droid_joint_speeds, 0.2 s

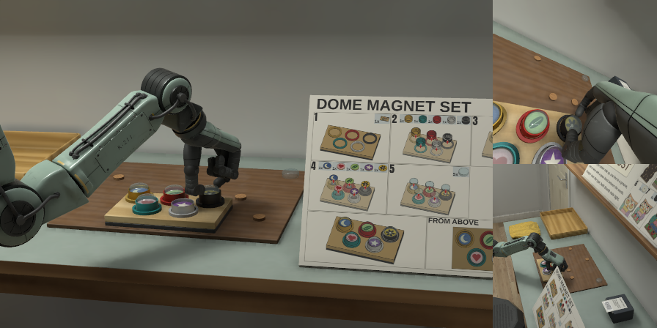R joints 35 8 112 7 -84 -9, 535 -263 55, 0 1 -100, 91 -41 -1, 18, tips 23 30 129, 23 80 131, 8 53 76, -13 51 67. Torso joints 632. Base. Camera -882 -771 622, 90 28 -32, 28 -96 -3

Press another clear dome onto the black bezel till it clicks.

[0.00, -0.01, -0.03, 0.00, 0.04, 0.00, 0.85, 0.000, -0.035, 0.010, -0.005, 0.035, 0.010, 0.000, 0.000, 0.000, 0.000, 0.000, 0.000, 0.000, 0.000, 0.000, 0.00]
